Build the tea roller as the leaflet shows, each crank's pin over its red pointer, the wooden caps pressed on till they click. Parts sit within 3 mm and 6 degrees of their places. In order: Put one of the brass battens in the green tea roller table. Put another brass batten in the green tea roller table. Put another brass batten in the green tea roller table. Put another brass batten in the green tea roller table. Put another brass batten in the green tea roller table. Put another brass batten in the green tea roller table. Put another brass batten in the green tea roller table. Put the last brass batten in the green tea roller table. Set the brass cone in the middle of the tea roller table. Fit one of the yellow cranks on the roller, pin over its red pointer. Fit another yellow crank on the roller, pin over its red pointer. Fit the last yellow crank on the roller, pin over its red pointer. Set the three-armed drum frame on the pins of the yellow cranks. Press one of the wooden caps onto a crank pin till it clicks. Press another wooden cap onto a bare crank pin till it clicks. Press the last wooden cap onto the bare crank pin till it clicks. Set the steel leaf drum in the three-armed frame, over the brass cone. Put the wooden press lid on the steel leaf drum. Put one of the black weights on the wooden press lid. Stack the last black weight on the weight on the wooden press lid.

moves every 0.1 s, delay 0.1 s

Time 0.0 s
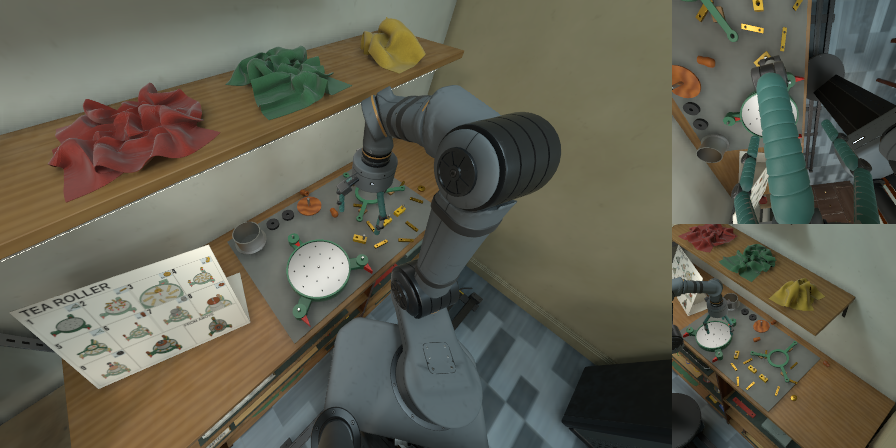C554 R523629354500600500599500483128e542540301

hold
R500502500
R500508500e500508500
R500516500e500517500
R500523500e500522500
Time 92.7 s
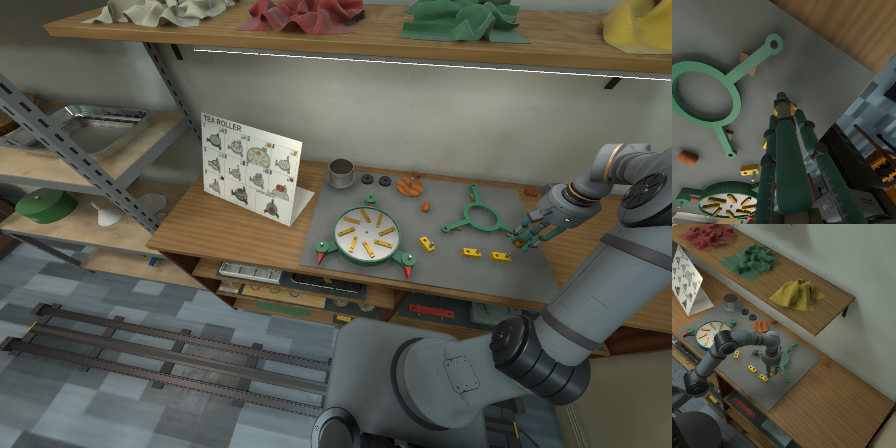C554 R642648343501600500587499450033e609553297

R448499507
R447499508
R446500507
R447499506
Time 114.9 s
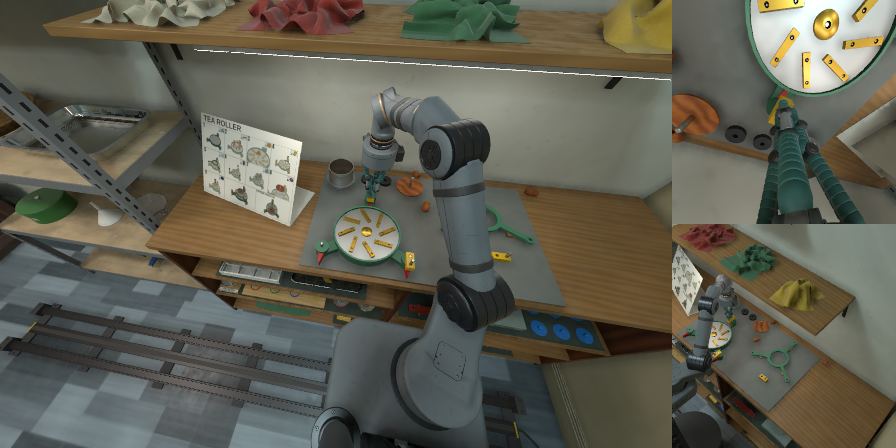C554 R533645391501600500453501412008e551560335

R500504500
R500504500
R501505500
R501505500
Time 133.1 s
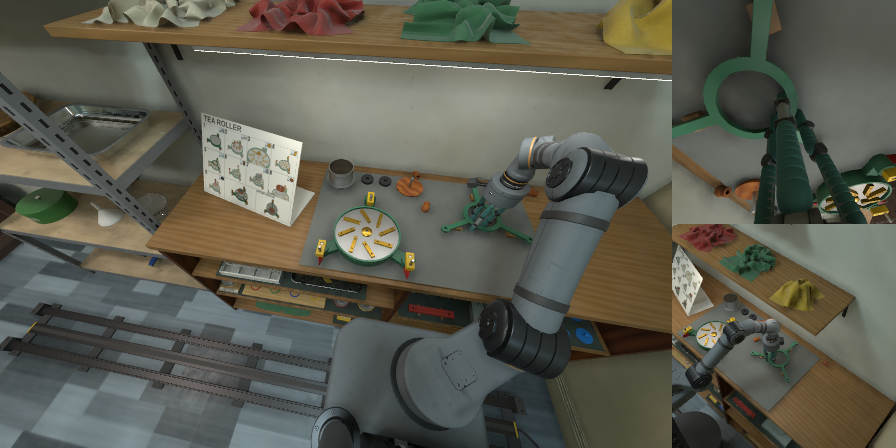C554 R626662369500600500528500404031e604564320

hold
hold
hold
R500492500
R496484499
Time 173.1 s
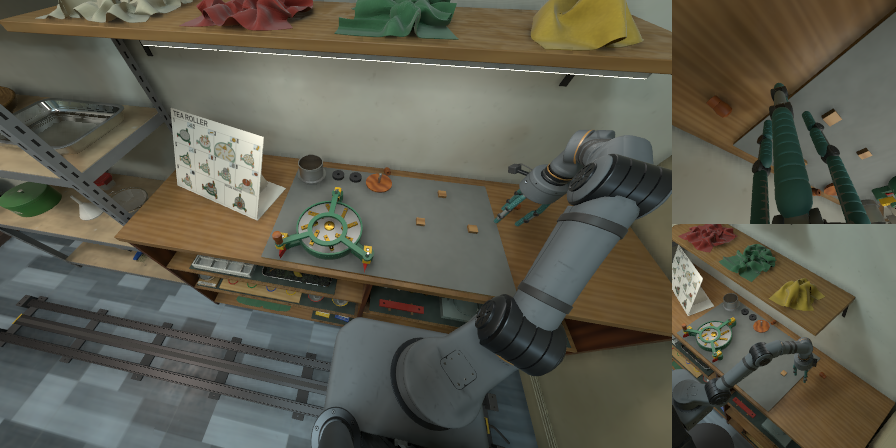C554 R649654370502600508481508402062e615565317

R492501494494500502500
R495501497496500501500
hold
hold
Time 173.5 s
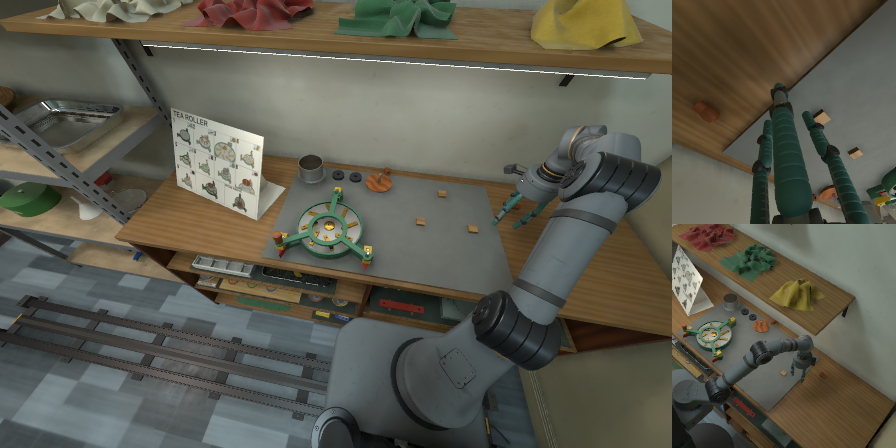C554 R647654368500600500481500402062e613567321

hold
B500497500
R500500500 B500487500
B500472501
B500459501
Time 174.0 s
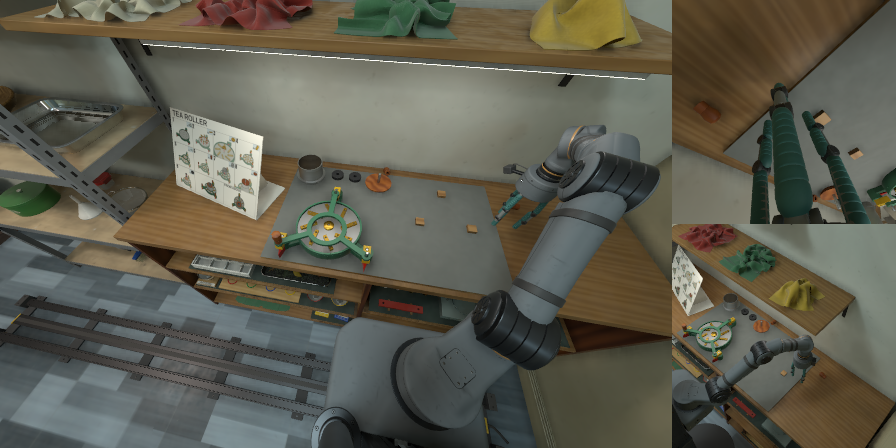C554 R647653368501600500481500402062e614567321

R503501499 B500448502
B500442502
B500439502
B500443502
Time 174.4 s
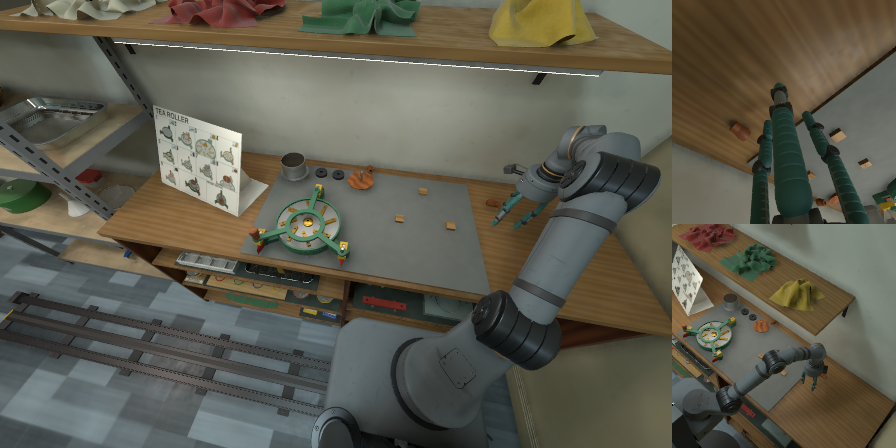C554 R647654368501600500481500402062e614567321

B499448501
B499457501
B500470501
B500484501
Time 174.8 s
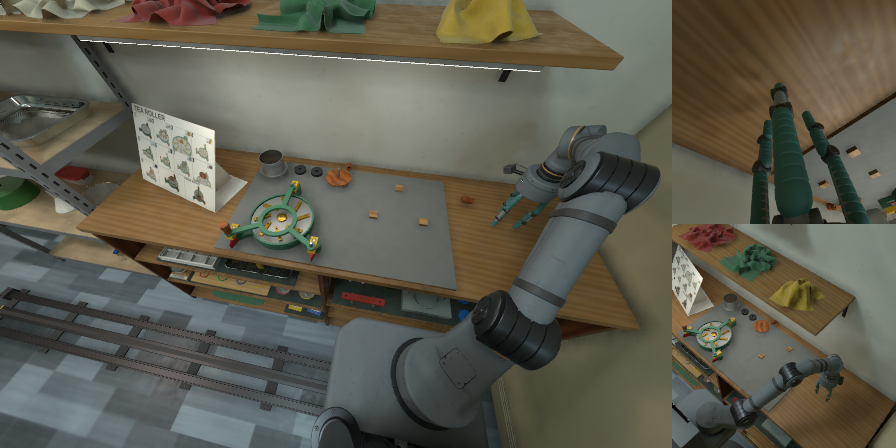C554 R646654368500600500481500402062e613567321

hold
hold
hold
hold
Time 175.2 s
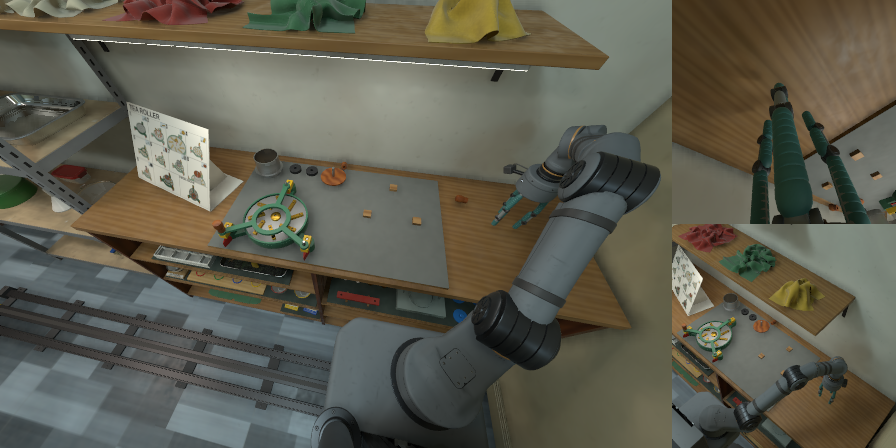C554 R647654368500600500481500402062e614567321

hold
hold
hold
R496499505500502499479
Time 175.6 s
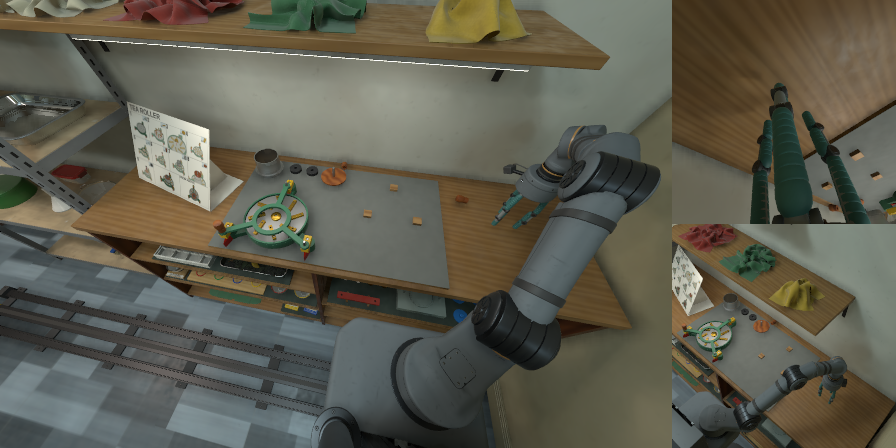C554 R647654368500600500481500402062e613567321

R492499511500505498500
R487498518500508497500
R483497523501511495500
R479497528501513494500
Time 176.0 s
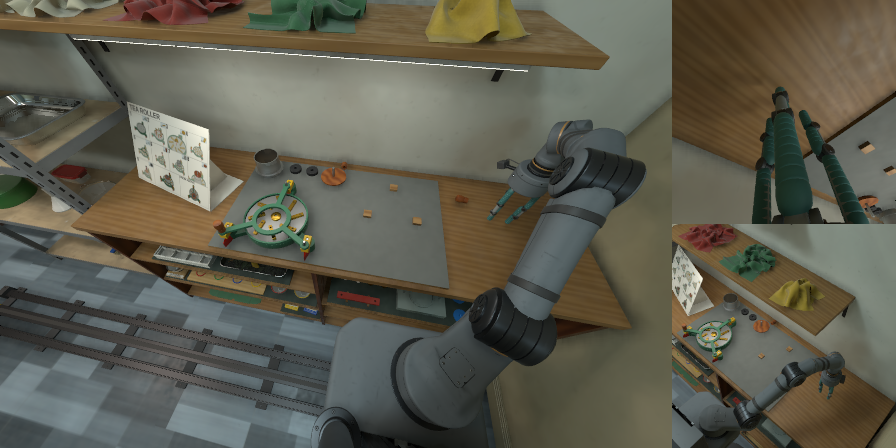C554 R642653374504600500472501404046e610567324

R477496532501515494500
R476496534501516494500
R476497534501516494500
R476497532500515494500
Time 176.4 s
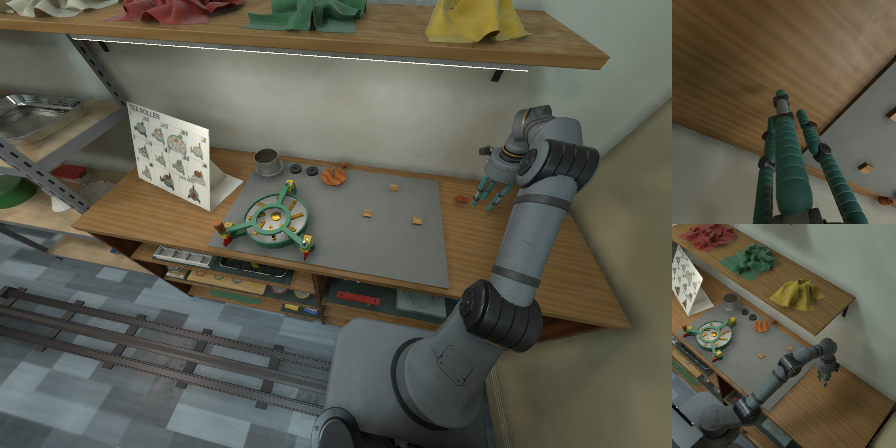C554 R632651388513599500451506413041e601568333

R476496532501515493500
R480498528501513494500
R485500521500510496500
R493505513500506497500
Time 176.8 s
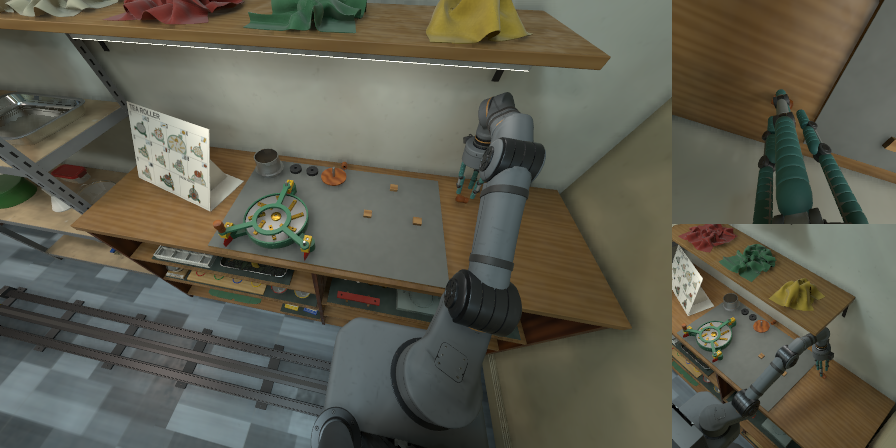C554 R623650400521598497435512425041e590575345

R499510506501503498500
R502508502
R502505500
hold
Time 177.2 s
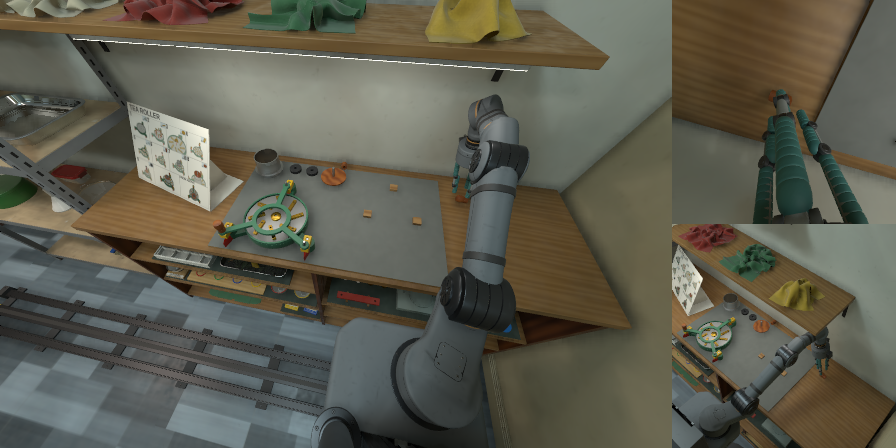C554 R622653403523597497432514428041e587579349

hold
hold
hold
R501505501499499501500
R502510501
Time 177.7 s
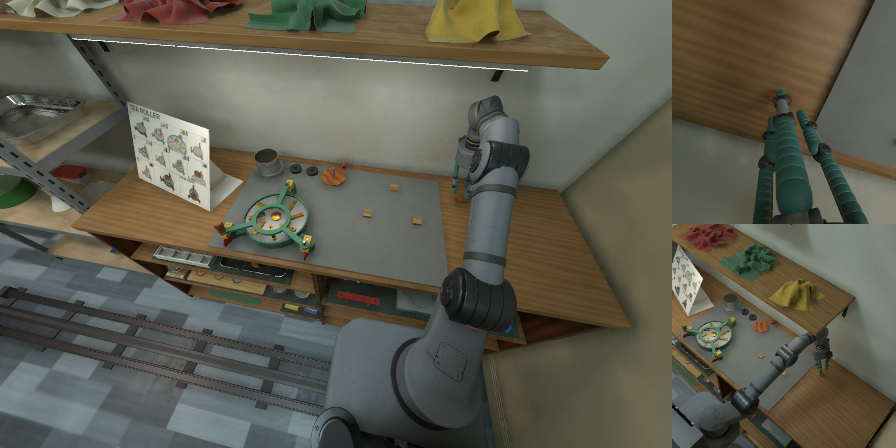C554 R622654403523597497432514428041e588579349

R503517501500499500500
R504519500
R504517500500499500500
R503512500
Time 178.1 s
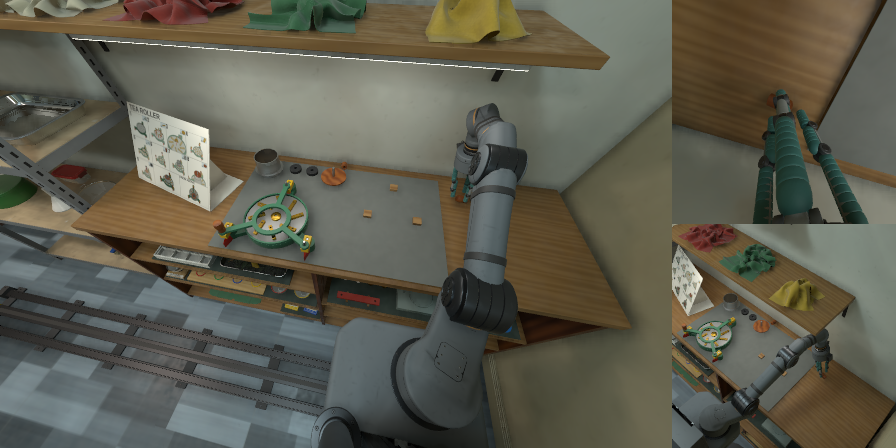C554 R623660403522597496433513427041e589582350

R502507500
R501503499
hold
hold
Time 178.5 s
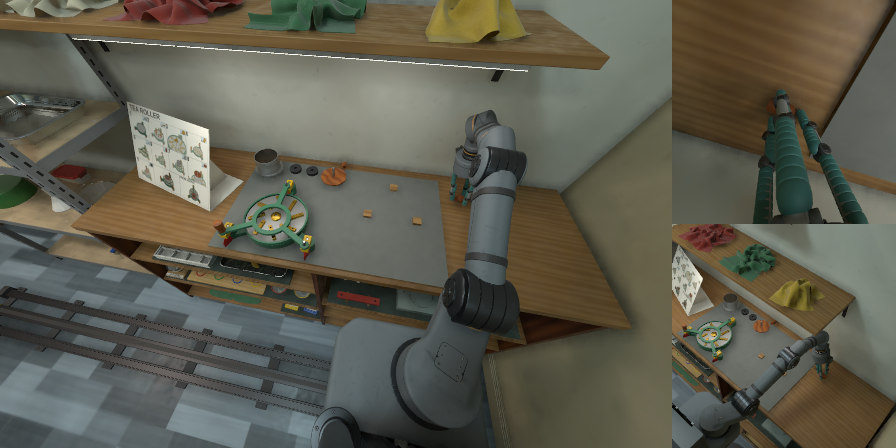C554 R624664403522597496433512427041e590584350

hold
R500500500500500500477
hold
hold
hold
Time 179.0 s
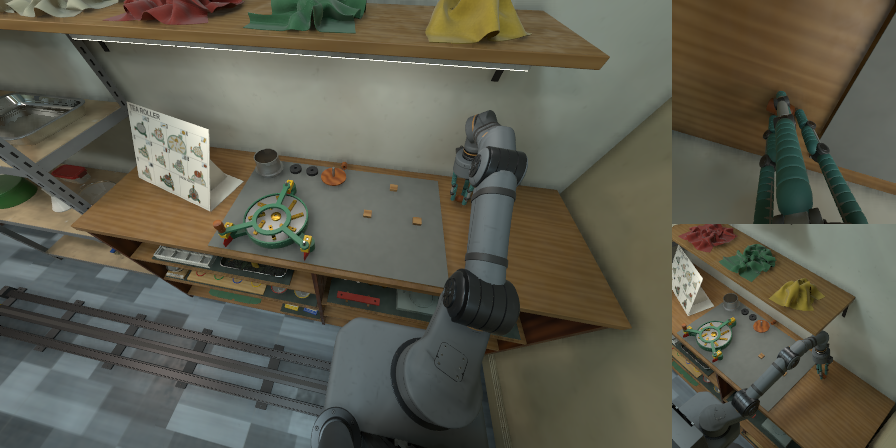C554 R624664403522597496433512427033e590584350

hold
hold
hold
hold
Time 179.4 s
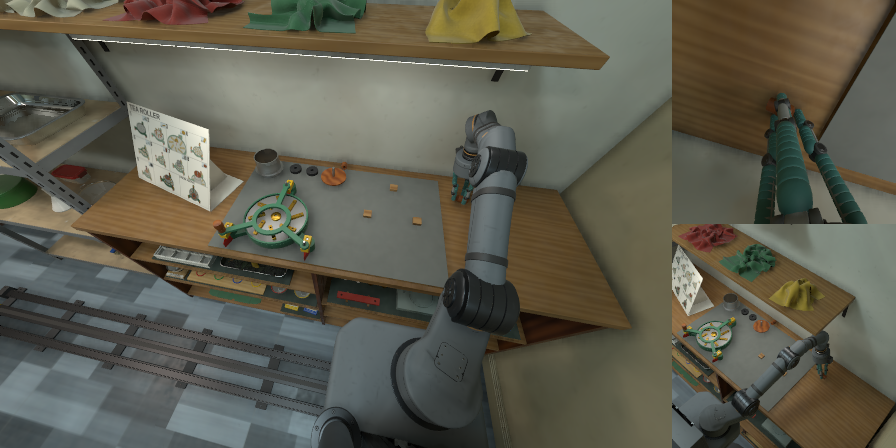C554 R624664403522597496433512427030e590584350

hold
hold
R496494500500500501500
R491487498500500502500
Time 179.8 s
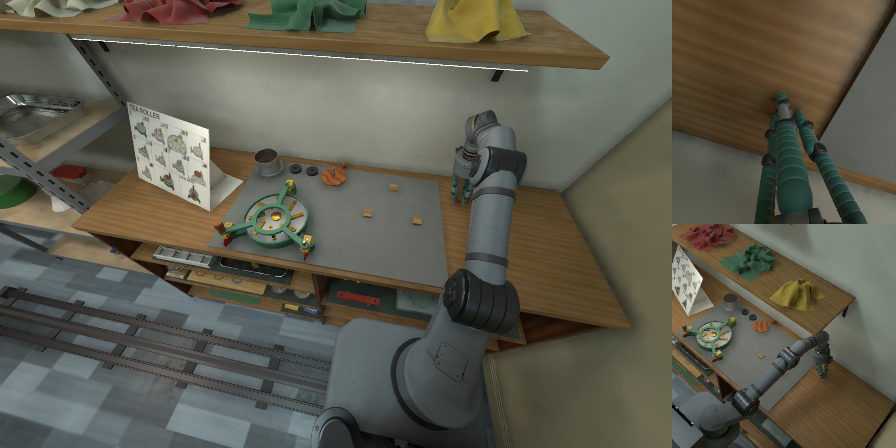C554 R624664403522598496433512427029e590584350

R479487492501499505500
R467490486501499509500e499478482
R459491482501499512500
R453492480501498514500
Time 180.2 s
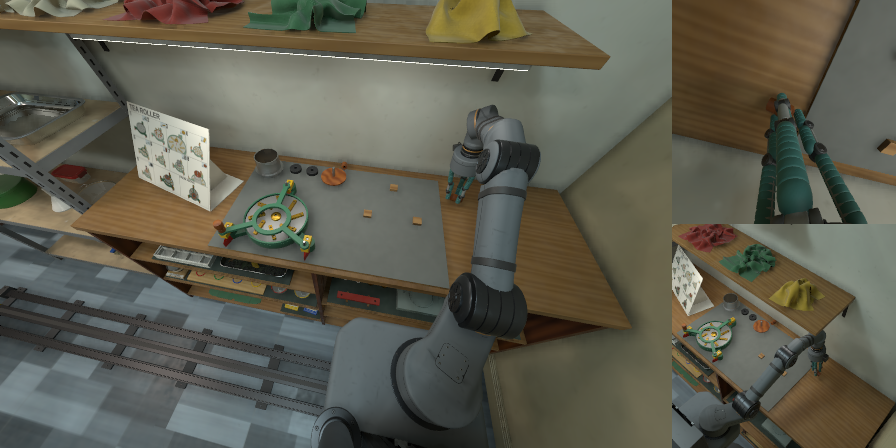C554 R613658399513599498433508426029e589576346

R450492479501498515500
R449491478501498515500
R450491478501498515500
R450492479501497515500
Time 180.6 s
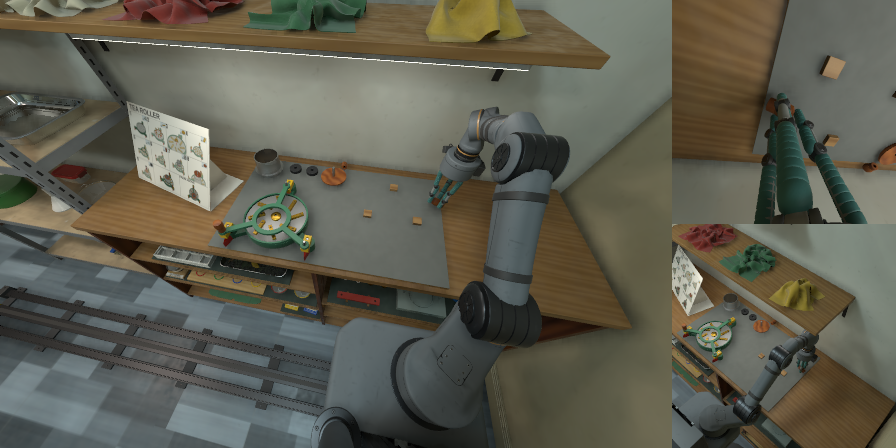C554 R592655390493600501435496424029e587566335

R450492479501497515500
R450491479501498515500
R451490479501498515500
R450491479501497515500
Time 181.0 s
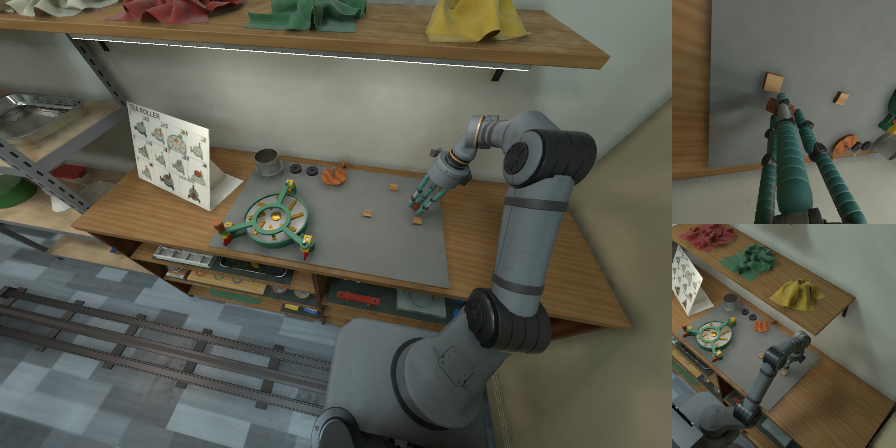C554 R570651381472596503440484422029e585558326

R450491479501498515500e498495482
R450491479502498515500e498496482
R450490478502497516500
R451490479501498516500
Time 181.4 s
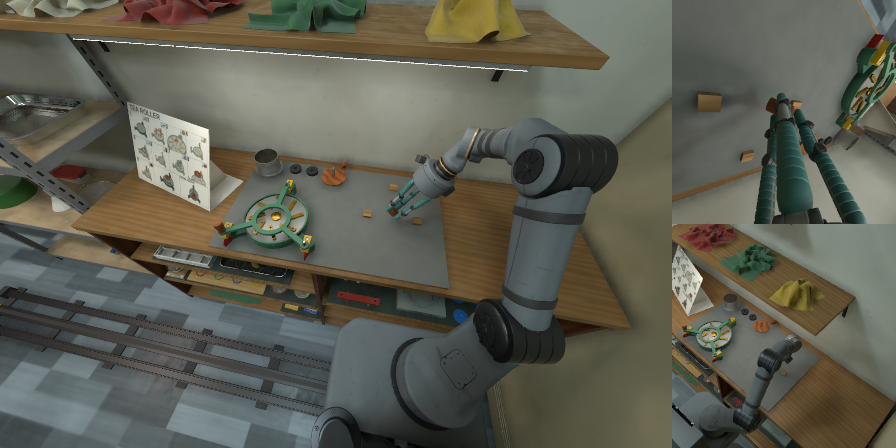C554 R549647372452588504447475419029e583555318

R450490480501498515500
R450490480502497515500
R451490479502497515500
R451490479502498515500
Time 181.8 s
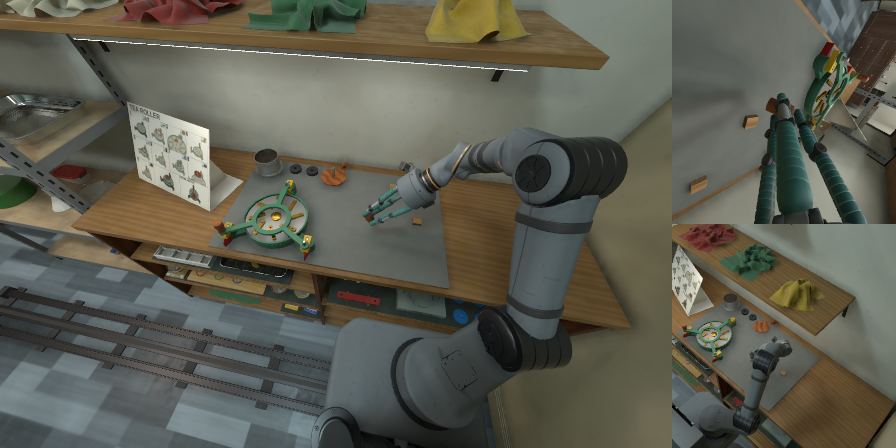C554 R527643362435575504456466417030e580553313

R450489479501498515500
R451489479501497515500
R451489479502497515500
R451490480502498515500
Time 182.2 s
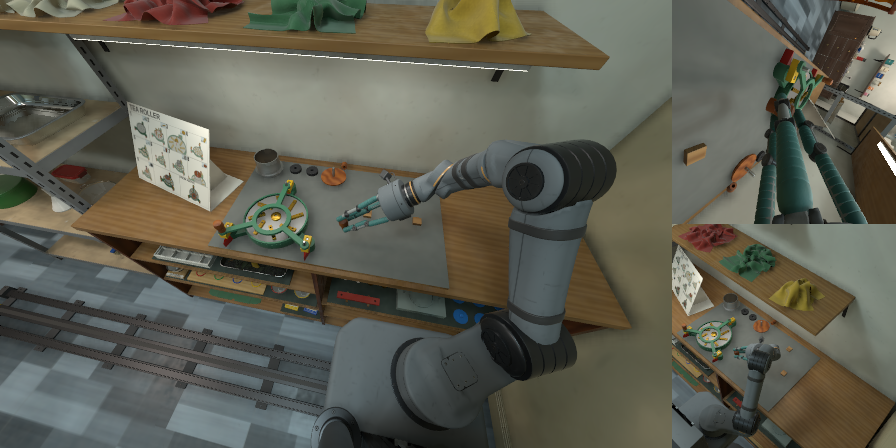C554 R506639353420560503467459415030e575553310

R451490479502498515500
R452490480502498514500e480513498
R460491483501498512500
R468494486501499510500
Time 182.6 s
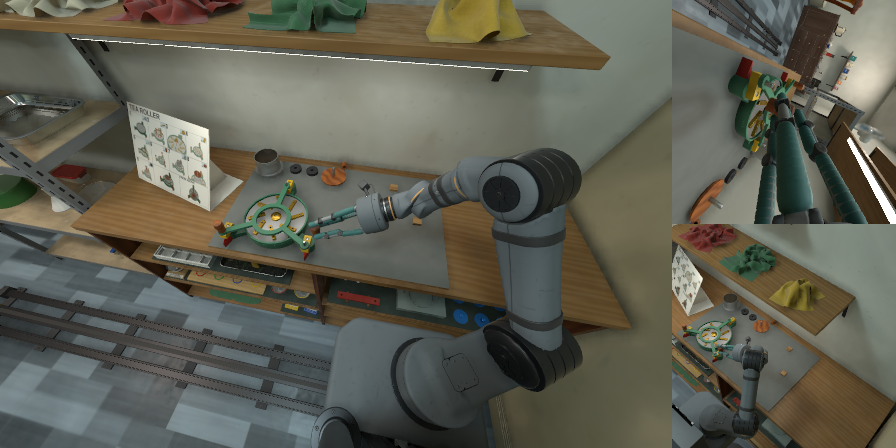C554 R486635344410543501478456413029e568557309

R480503493501499507500
R491509497
R497508499
R499505500
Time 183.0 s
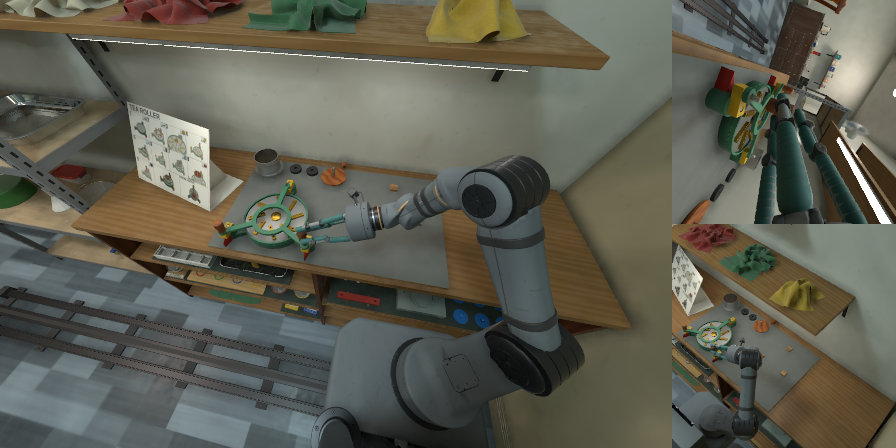C554 R478637341406535500483455412029e562561311

R500502500
R500501500
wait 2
R500501500
R501502500
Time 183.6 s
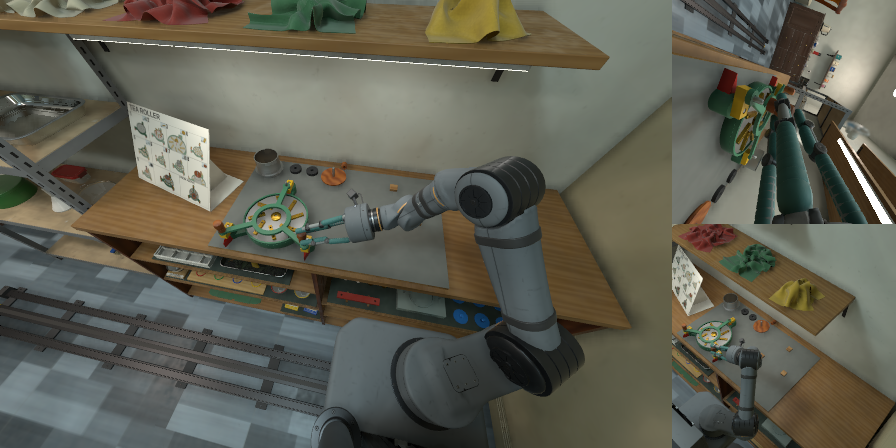C554 R478638341406535500483455412029e562562312

R502503500501500499500
R502504500
R501504500
R500505501
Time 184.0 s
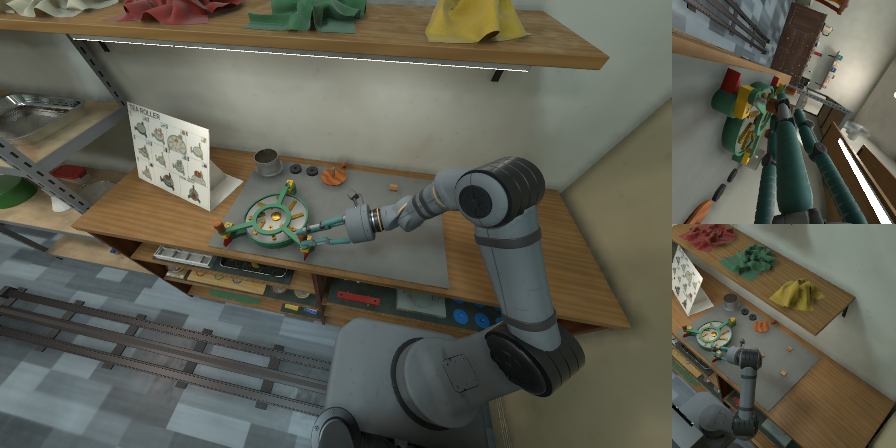C554 R479639341407536501482456412029e562562312

R500505501
R500504500
R500505500
R500505500
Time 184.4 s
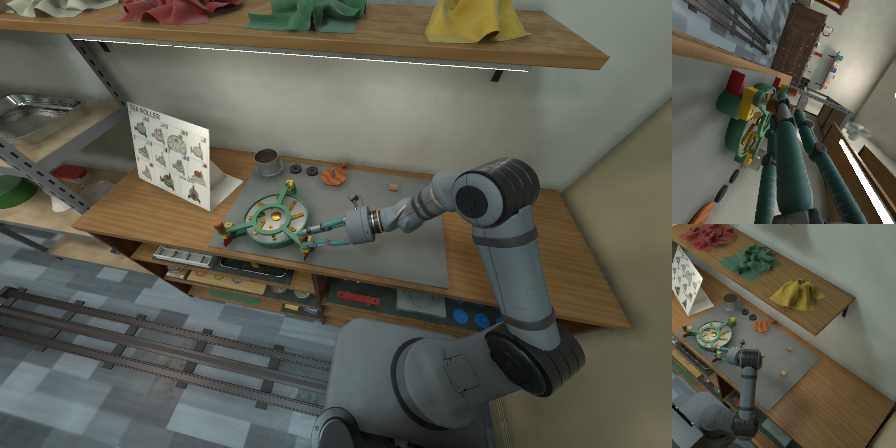C554 R479641341407536501482456412029e561564313

R500504500
R500504500
R500504500500500499500
R500503500
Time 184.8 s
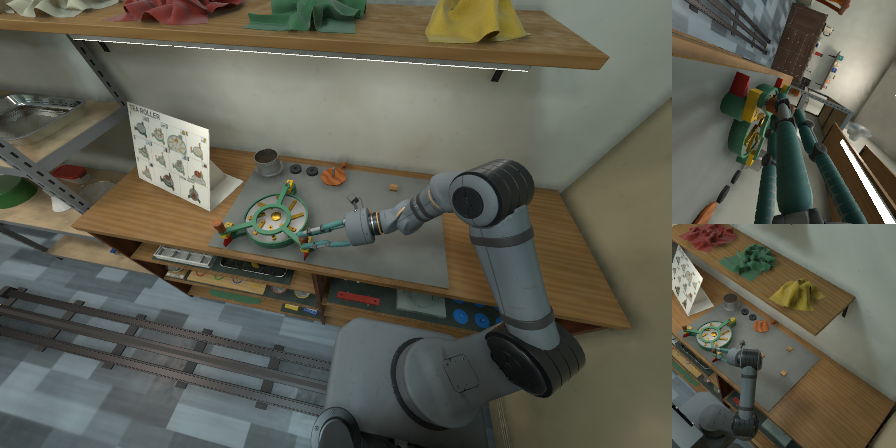C554 R479643341407536501482456412029e561565314

hold
hold
R500503500
R500504500
R500506500
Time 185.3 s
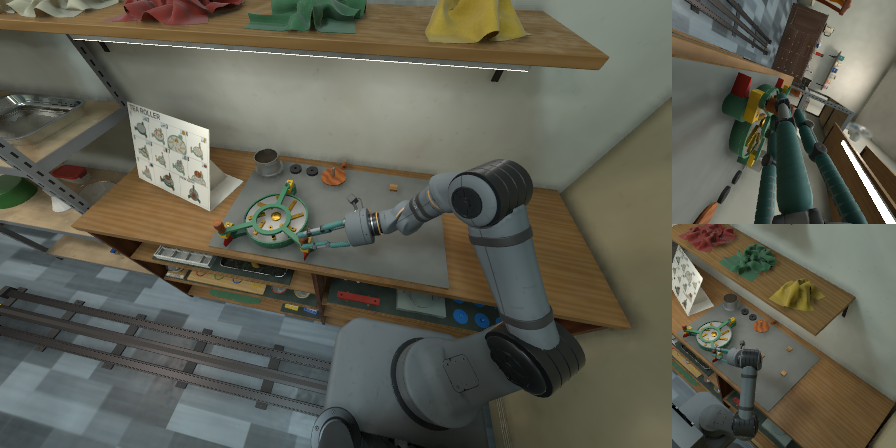C554 R479643341407536501482456412029e560565314

R500508500
R500509500
hold
hold
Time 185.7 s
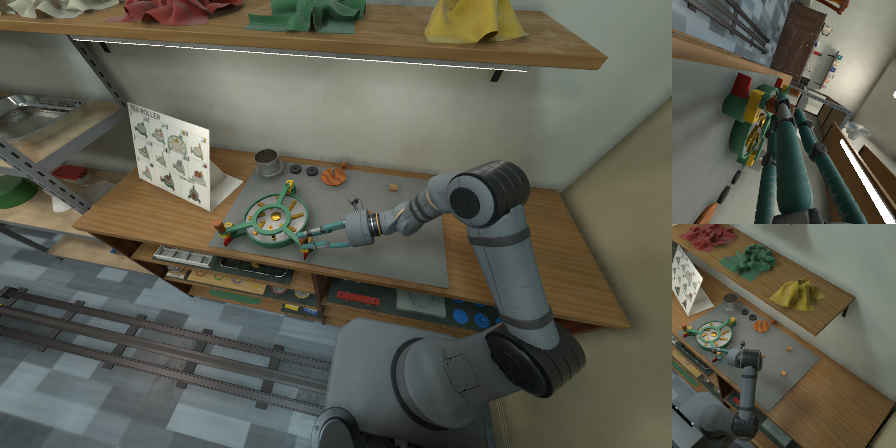C554 R479644341406535501483456412029e560566315

R499506501
R499504501
R500502500
R500501500500500499511
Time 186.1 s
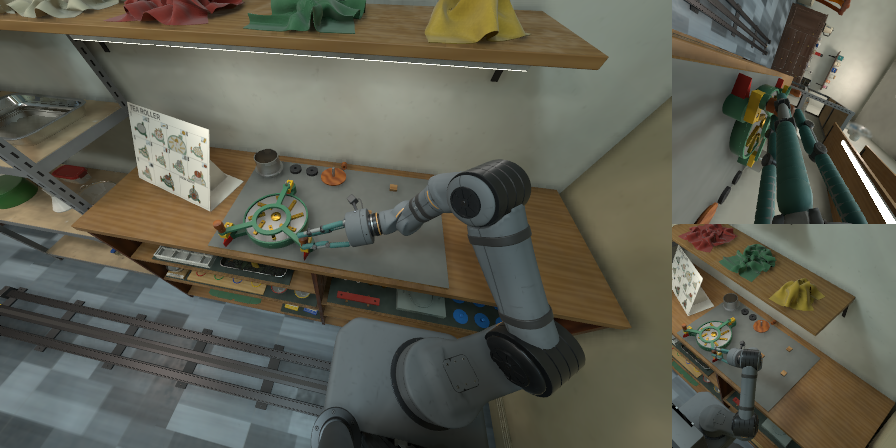C554 R479643341407536501482456412029e560566314

hold
hold
hold
hold
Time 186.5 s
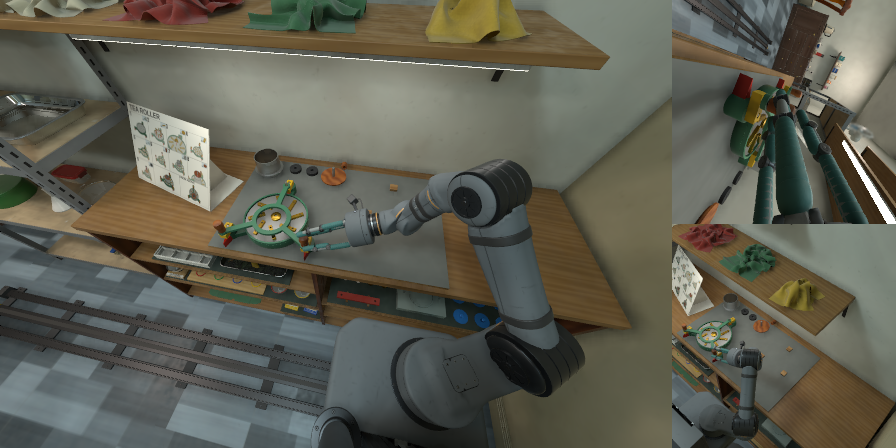C554 R479644341407537500482456412041e560565314

hold
R507497500
R516493501
R526490505501500499500
R529490512503500496500
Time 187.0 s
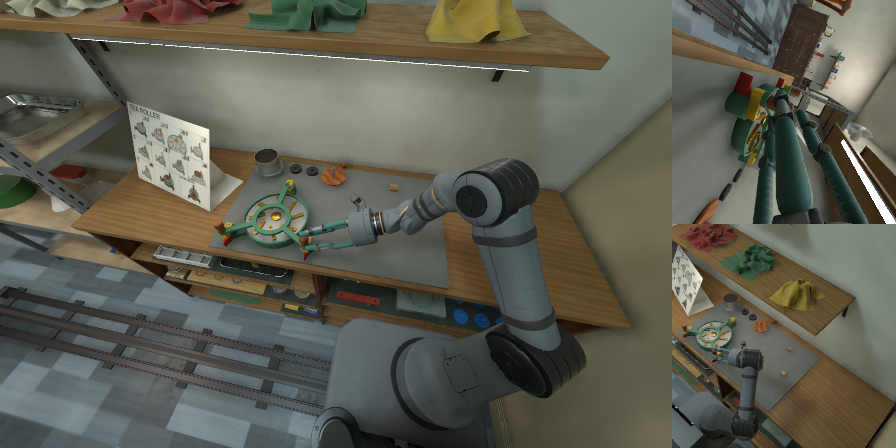C554 R482642341407537501482456412041e563564313

R521495527506501491500
R511500540508501486471
R505504546509501484500
R504504548510502484500
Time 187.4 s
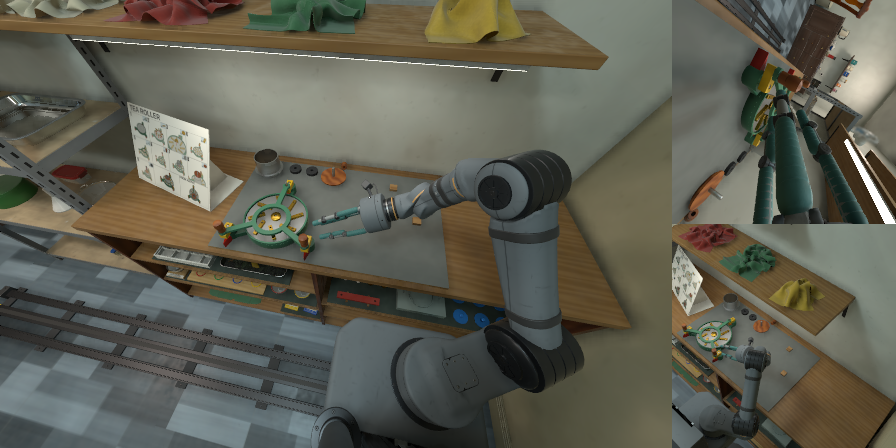C554 R491640352412548505476466409040e568559313

R505503547510502484500
R505503548510502484500
R504503548510502484500
R504503548510502484500
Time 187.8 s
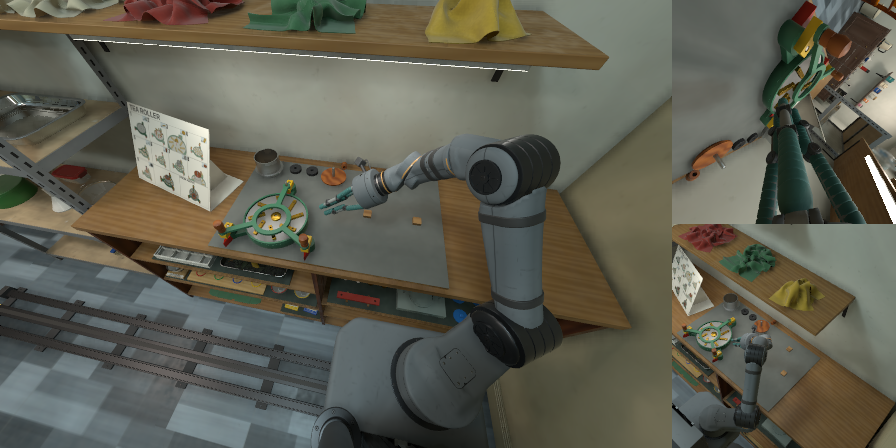C554 R494641372426566514469486406011e564556318

R505503548511502484500
R505503548511503483500
R505503548511503483500
R505503549511502484500e477506519
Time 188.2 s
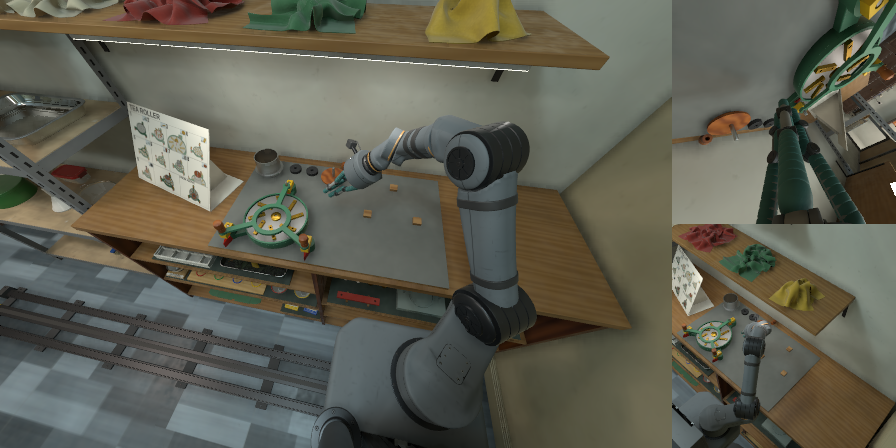C554 R496642393444578526466507406012e557556326

R505503548510502484500e476508519
R506503548510502484500
R505502549511502483500
R505503549511503483500
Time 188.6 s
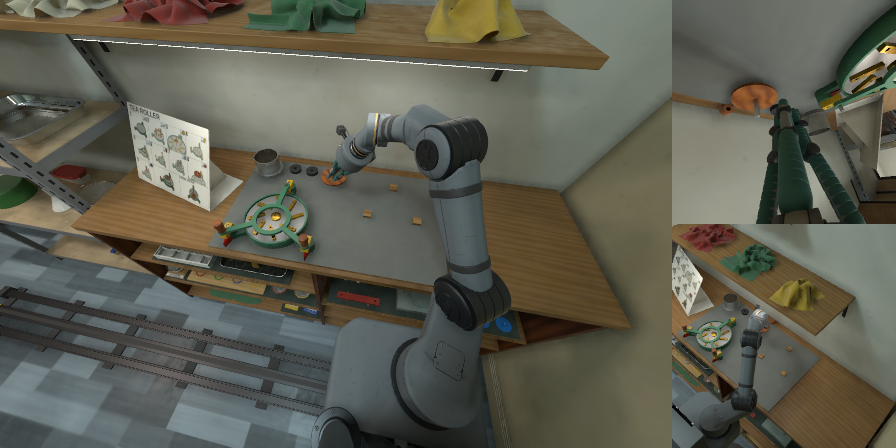C554 R499643414463584539469528409012e546559334

R505503548511503484500
R505504548511502484500
R503509541509501487500
R500514532506501492500
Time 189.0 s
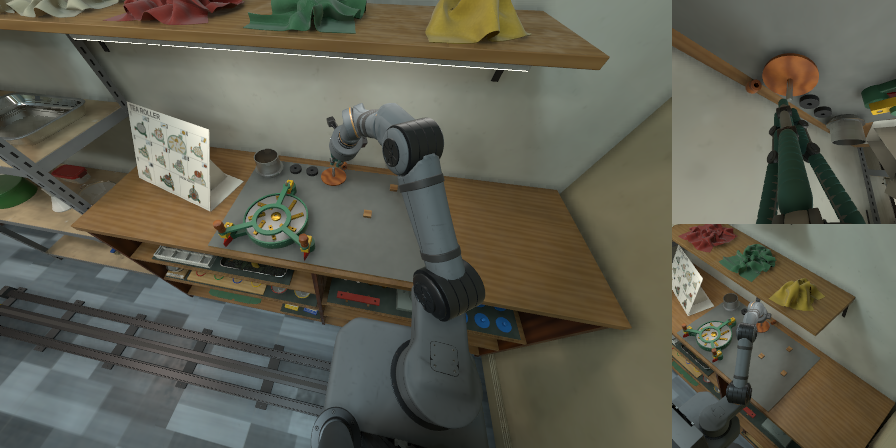C554 R501644435484584552476548415012e534565344

R500514521504501496500
R499513513
R498509507
R498505503
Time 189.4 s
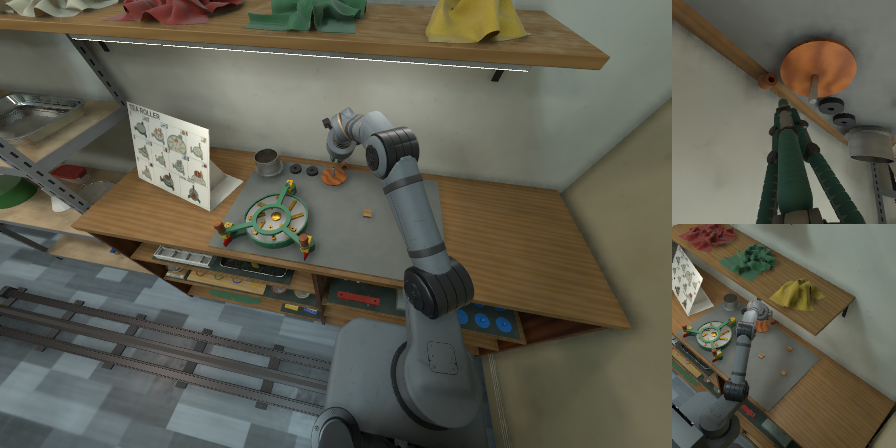C554 R501650445491582557479554418012e529573350

R500502501
hold
R500501500
hold
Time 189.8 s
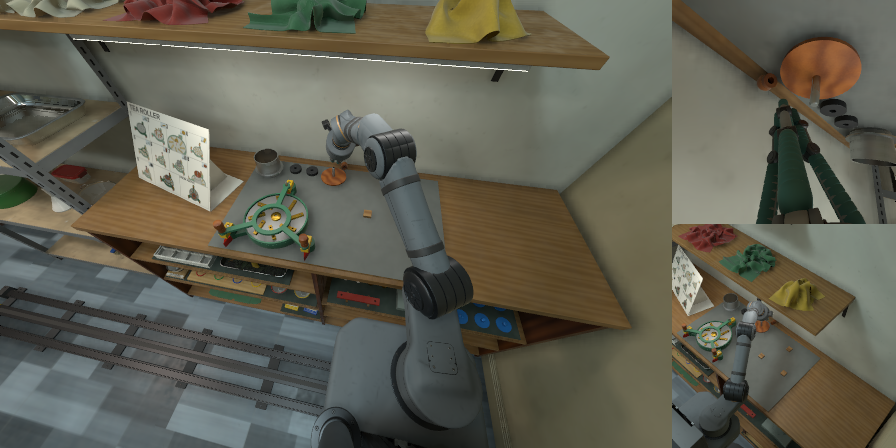C554 R501651446491582557479554419012e528574351

hold
hold
R500505504
R499511509
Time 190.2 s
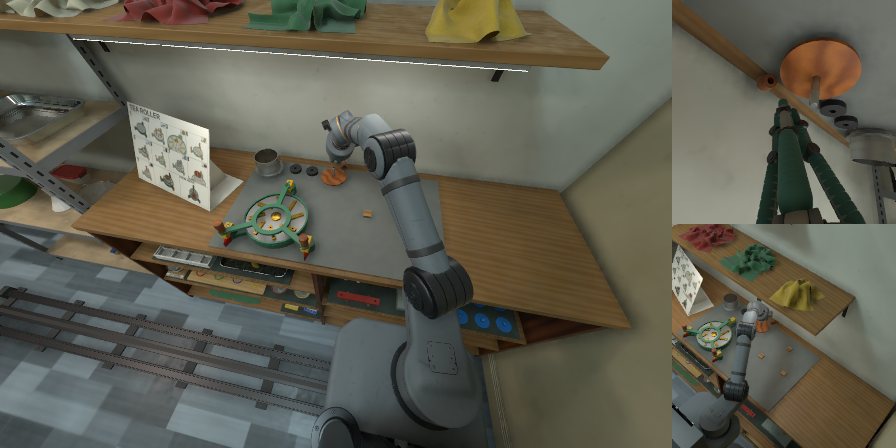C554 R501651446491582557479554419012e528574351

R497518514499500499500
R496521516
R497519514
R499514511
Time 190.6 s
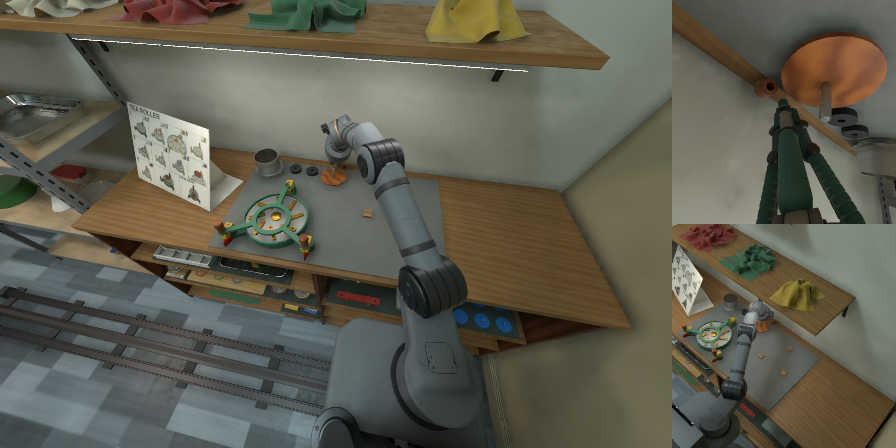C554 R500659451492583556480553418012e525583355

R499509507
R500505504
R502502501
R505500500
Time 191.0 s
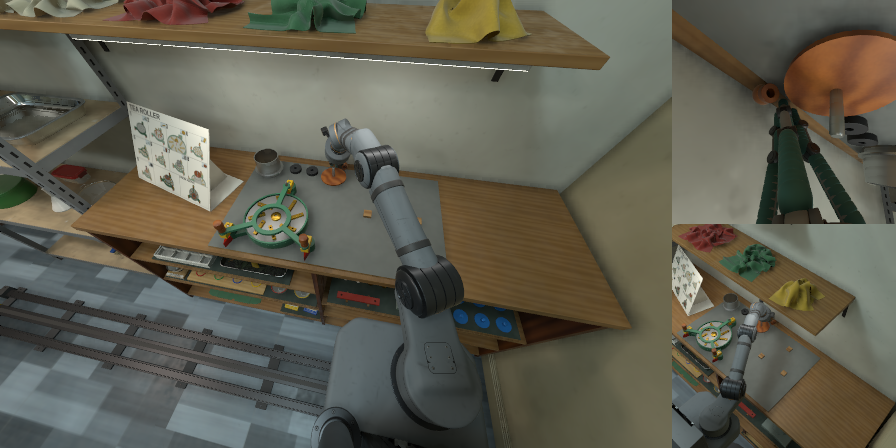C554 R500663454492582556480554418012e524589358

R508500499
R510500498
R511500498
R511500497
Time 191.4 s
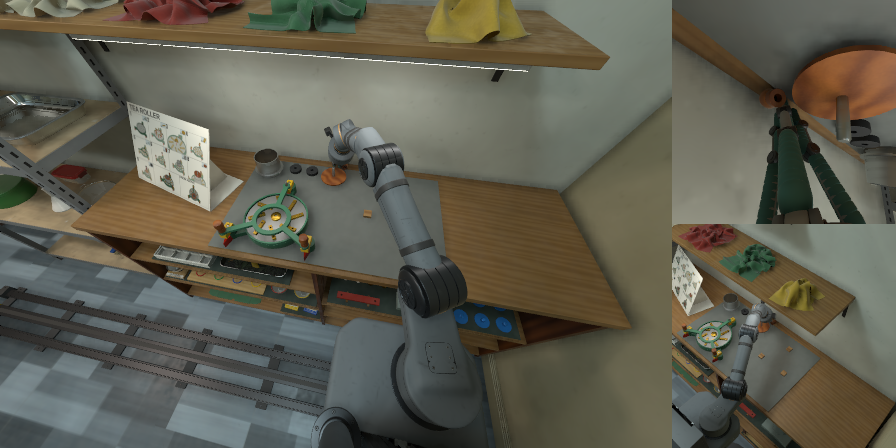C554 R503663453492582556480554418012e526587358

R511499498
R511500498
R511500498
R510500498
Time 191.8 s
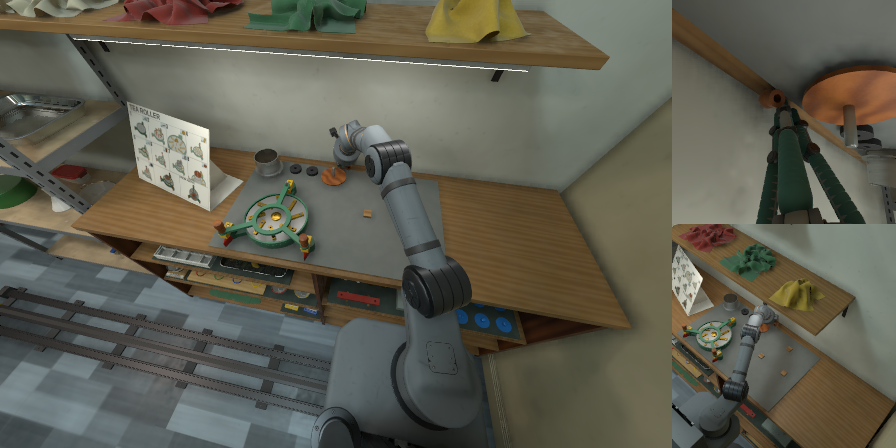C554 R508663453492582557480554418012e530585357

R511500498
R512500498
R511500498
R510500498
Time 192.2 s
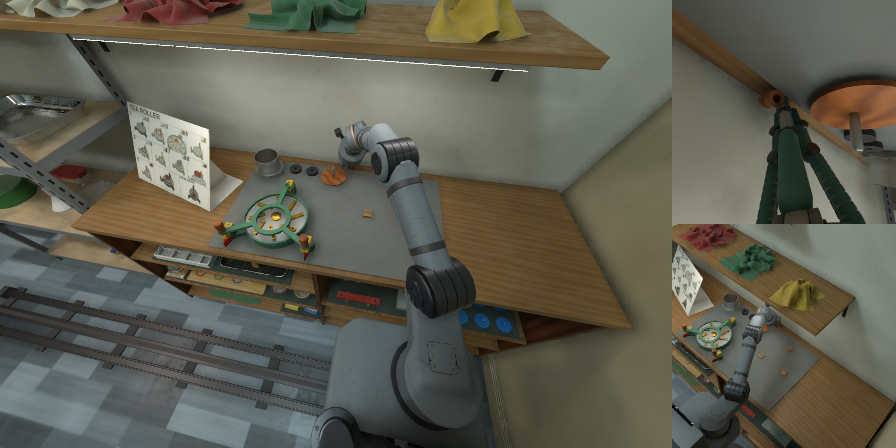C554 R513662452492582557480554418012e533582356

R506500499
R503500499
R502500499
hold
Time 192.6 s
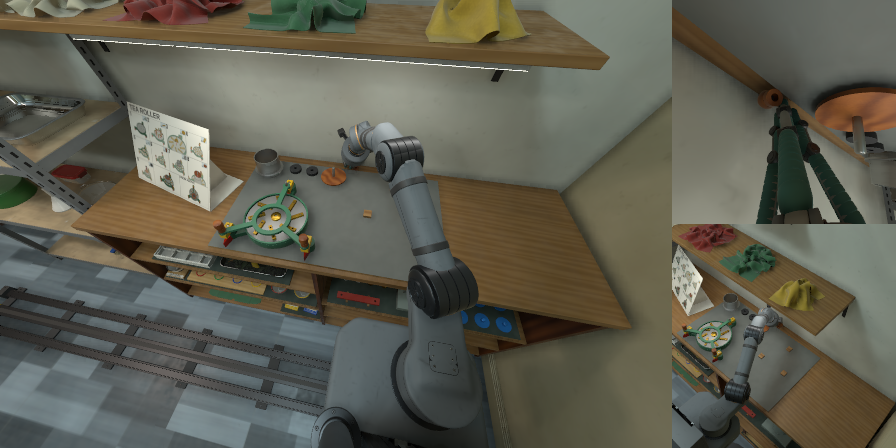C554 R515662451491582556480554418012e536581356

hold
hold
R500495497
R501489492
R502480487
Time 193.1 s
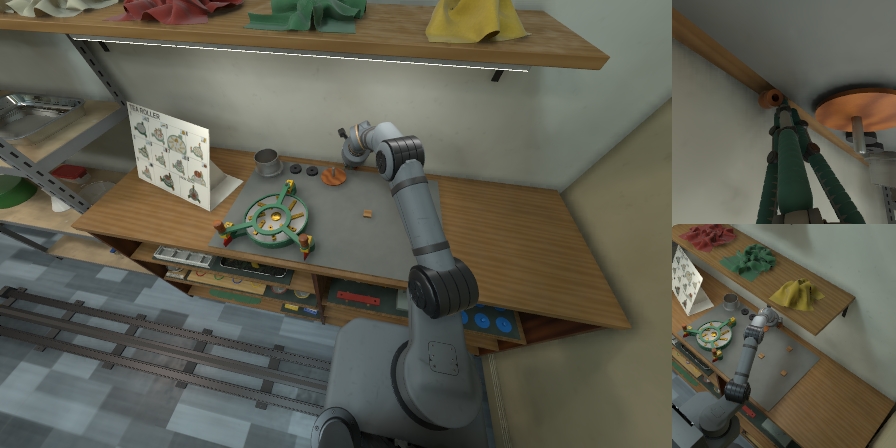C554 R515662451491582556480554418012e536580355

R502475483
R498475485
R495479490500500500500
R494492498
